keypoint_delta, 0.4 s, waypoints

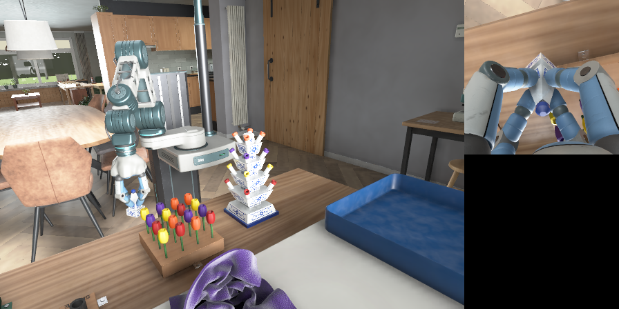R -341 425 830, 0 100 -1, 91 0 -40, 17, tips 0 -18 157, 19 0 157, 0 18 158, -18 0 157. Base. Camera 1306, -2 32 95, 100 5 0

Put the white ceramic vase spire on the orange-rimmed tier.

R559420519516500498488500506t500515492i477500488m501475486r520500489 B500500501
